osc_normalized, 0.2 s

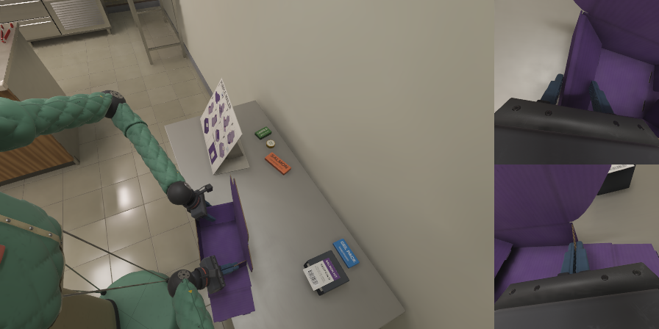R 590 -123 863, 88 1 -48, 1 -100 0, 2. L 582 120 855, 44 -18 -88, -17 -98 11, 50. Base. Camera 528 -328 1814, 25 53 -81, 91 -41 2

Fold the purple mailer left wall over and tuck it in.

[0.000, 0.000, 0.000, 0.000, 0.000, 0.000, 1.00, 0.013, 0.012, -0.096, 0.109, -0.021, 0.005, 0.09, 0.000, 0.000, 0.000]
